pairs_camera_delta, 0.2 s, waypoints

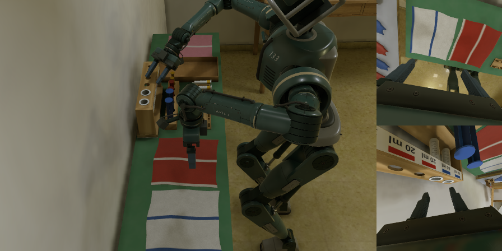R -144 -196 1624, -54 84 -5, 79 49 -36, 48. L 14 75 1209, 4 72 69, 3 -69 72, 110. Base. Camera 1195, -4 -72 -69

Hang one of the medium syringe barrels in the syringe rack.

R: position x=+20 y=-8 z=+0 rotation rx=+6.1 ry=-6.5 rz=-3.0 | L: position x=+0 y=+1 z=+1 | base forward=+0 left=-1 turn_left=+0.0
